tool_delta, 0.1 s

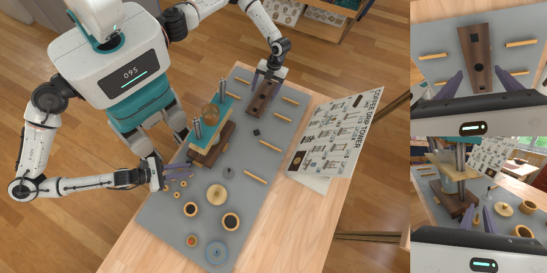R -112 870 235, 87 44 23, 26 0 -97, 26. L 250 897 631, -9 99 -15, 87 0 -50, 98. Base. Camera 970, -4 91 40, 100 5 0

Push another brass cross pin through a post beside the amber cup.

R484500508500500500500 L500500500500500500500 B500500500
